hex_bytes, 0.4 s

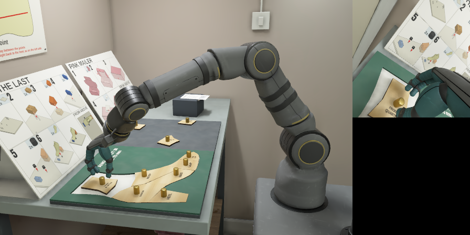R -201 376 738, 0 100 0, -85 0 53, 32, tips 12 17 105, 21 62 106, 6 62 106. Base. Camera 1244, -1 31 95, 100 3 0

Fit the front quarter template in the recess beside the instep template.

7FD7F58BA7E980E7FEC828008667F47FE7977F48007A67F4800800800
